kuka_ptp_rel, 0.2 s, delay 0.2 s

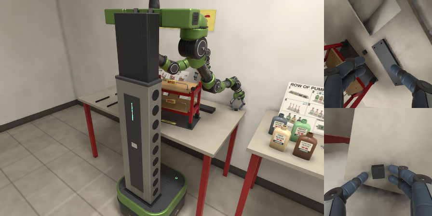R joints 8 37 50 -37 -69 -113, 700 -374 768, 0 0 -100, -38 93 0, 39, tips 0 -28 145, 12 28 147, -12 28 146. L joints -24 50 61 8 -98 167, 636 -32 963, -38 23 -90, 67 -60 -44, 51, tips 0 34 145, 12 -34 147, -12 -33 147. Torso joints 582. Base. Camera -874 -706 1477, 73 52 -44, 58 -81 1

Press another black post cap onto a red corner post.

R: PTP_REL {A1 0.07, A2 0.10, A3 -0.19, A4 -0.01, A5 0.12, A6 0.01}
R: GRIP(24.0)
R: SET_thumb({thumb_x 0.0, thumb_y 3.2, thumb_z 0.0})
R: SET_index({index_x 0.0, index_y -3.1, index_z 0.0})
R: SET_middle({middle_x 0.0, middle_y -3.1, middle_z 0.0})
L: GRIP(51.0)
